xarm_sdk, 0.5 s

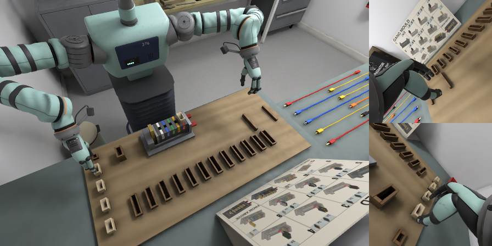R 504 -307 89, 0 1 -100, 100 1 0, 35, tips 13 7 105, 13 72 105, 5 36 62. L 509 299 166, -1 0 -100, -100 0 1, 35, tips 12 -16 104, 18 -63 106, 4 -64 106. Camera 864 -145 646, -53 26 -81, 45 89 -1
right.set_servo_cartesian([503.9, -307.1, 88.6, 180.0, -0.3, 90.3])
right.set_gripper_position(366)
right.move_thumb(12.7, 6.6, 104.7)
right.move_index(12.5, 71.6, 105.4)
right.move_middle(5.4, 36.3, 62.1)
left.set_servo_cartesian([508.5, 298.6, 166.3, 179.7, -0.1, -89.8])
left.set_gripper_position(372)
left.move_thumb(12.3, -15.6, 104.4)
left.move_index(18.0, -63.4, 105.7)
left.move_middle(3.6, -63.7, 105.6)

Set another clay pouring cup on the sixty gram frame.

right.set_servo_cartesian([504.3, -313.7, 65.1, 179.9, -0.1, 90.2])
right.move_thumb(12.3, 7.1, 104.6)
right.move_index(12.6, 71.8, 105.4)
right.move_middle(5.4, 36.3, 62.2)
left.set_servo_cartesian([509.1, 298.7, 166.0, 179.6, 0.0, -89.8])
left.set_gripper_position(375)
left.move_thumb(12.5, -15.6, 104.4)
left.move_index(18.0, -63.5, 105.7)
left.move_middle(3.7, -63.7, 105.5)
